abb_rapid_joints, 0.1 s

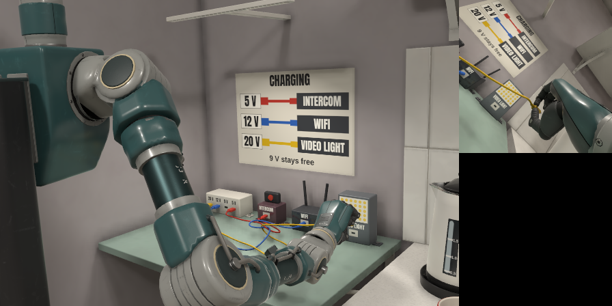R joints -32 30 19 100 49 25 -27, 438 -472 105, 82 -40 -41, 47 6 88, 0, tips 17 36 106, 19 54 108, 7 45 63, -10 43 56, -22 42 51. Torso joints 853. Base. Camera -595 -589 455, 92 36 -17, 35 -93 -5
MoveAbsJ [-31.7,30.1,18.7,100.2,49.2,25.3,-27.2], vmax, fine, tool0;
g_MoveTo 0.0;
Set_thumb [17.3,35.7,106.0];
Set_index [18.8,53.7,108.0];
Set_middle [6.6,44.9,63.0];
Set_ring [-10.0,42.8,55.5];
Set_little [-22.0,42.0,51.0];
Set_torso [853.1];
Set_base [0.0,0.0,0.0];

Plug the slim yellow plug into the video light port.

MoveAbsJ [-32.0,31.4,18.0,99.7,49.2,26.7,-25.4], vmax, fine, tool0;
g_MoveTo 0.4;
Set_thumb [17.0,40.9,103.7];
Set_index [19.8,46.9,104.0];
Set_middle [6.6,44.1,62.7];
Set_ring [-10.1,43.1,55.2];
Set_little [-21.6,42.0,51.0];
